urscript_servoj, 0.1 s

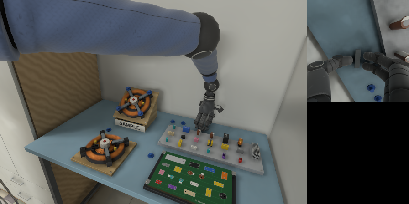R joints 87 29 -124 47 -62 19 -51, 976 -489 8, -1 0 -100, -97 26 1, 25, tips 0 -25 159, 15 23 160, -15 23 160. Torso joints 844. Base. Camera 87 -697 583, 76 48 -44, 54 -84 1
servoj([1.5222, 0.5058, -2.1588, 0.8237, -1.0818, 0.3376, -0.8868])
rq_move(213)
set_thumb([0.000, -0.025, 0.159])
set_index([0.015, 0.023, 0.160])
set_middle([-0.015, 0.023, 0.160])
set_torso([0.844])
set_base([0.000, 0.000, 0.0000])

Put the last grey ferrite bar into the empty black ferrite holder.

rq_move(225)
set_thumb([0.000, -0.019, 0.159])
set_index([0.015, 0.018, 0.160])
set_middle([-0.015, 0.018, 0.160])
set_base([0.000, 0.000, -0.0002])
